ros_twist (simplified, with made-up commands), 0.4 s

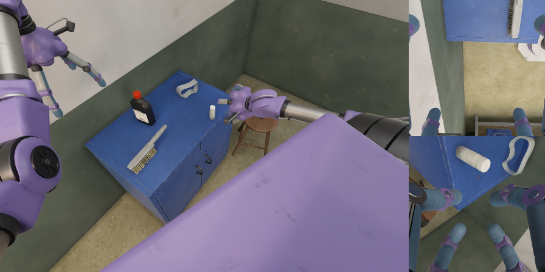R 548 -521 155, 72 -13 -68, 54 -52 67, 61, tips 0 -42 178, 38 0 177, 0 38 177, -38 0 177. L 736 36 404, 0 0 -100, -42 -91 0, 195, tips 0 110 179, 110 0 179, 0 -110 179, -110 0 179. Camera 78 -41 839, 47 -33 -82, -57 -82 0

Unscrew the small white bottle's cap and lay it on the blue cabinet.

right_twist: {linear: {x: 0.086, y: 0.040, z: -0.017}, angular: {x: 0.60, y: 0.43, z: -0.74}}
right_gripper: {position: 0.068}
right_thumb: {thumb_x: 0.000, thumb_y: 0.000, thumb_z: 0.000}
right_index: {index_x: 0.000, index_y: 0.000, index_z: 0.000}
right_middle: {middle_x: 0.000, middle_y: 0.000, middle_z: 0.000}
right_ring: {ring_x: 0.000, ring_y: 0.000, ring_z: 0.000}
left_twist: {linear: {x: 0.000, y: 0.000, z: 0.000}, angular: {x: 0.00, y: 0.00, z: 0.00}}
left_gripper: {position: 0.195}
left_thumb: {thumb_x: 0.000, thumb_y: 0.000, thumb_z: 0.000}
left_index: {index_x: 0.000, index_y: 0.000, index_z: 0.000}
left_middle: {middle_x: 0.000, middle_y: 0.000, middle_z: 0.000}
left_ring: {ring_x: 0.000, ring_y: 0.000, ring_z: 0.000}
